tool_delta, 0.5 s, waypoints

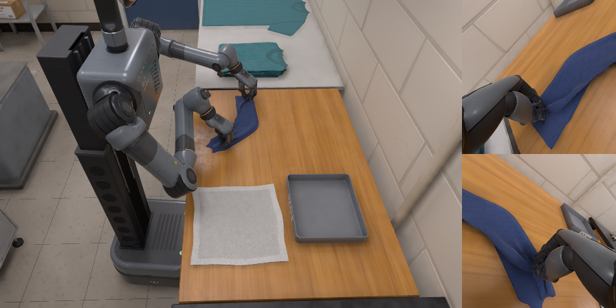R -25 982 982, -1 100 0, 94 1 -35, 0, tips 15 37 124, 24 51 125, 6 51 126, -13 47 121. L 75 983 1258, 0 100 1, -94 0 35, 0, tips 15 -39 125, 24 -54 125, 6 -54 126, -13 -47 121. Base. Camera 1855, 0 74 68, 100 0 0

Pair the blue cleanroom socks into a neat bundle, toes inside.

R500501501500500500500t507539479i498476487m500486492r499501500 L500500502t508458477i498524488m500515493r500500500 B500500500
